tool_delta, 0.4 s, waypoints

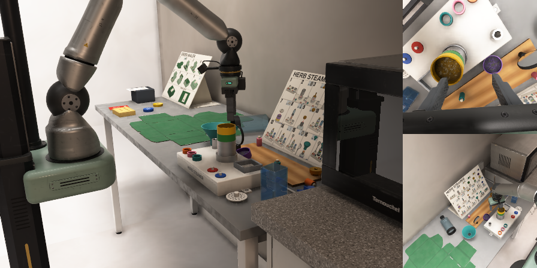R 82 310 1285, 1 100 -1, 15 1 99, 72. Base. Camera 491, -1 28 96, 100 4 0

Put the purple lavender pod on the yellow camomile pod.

R478554530499498476500 B500499500
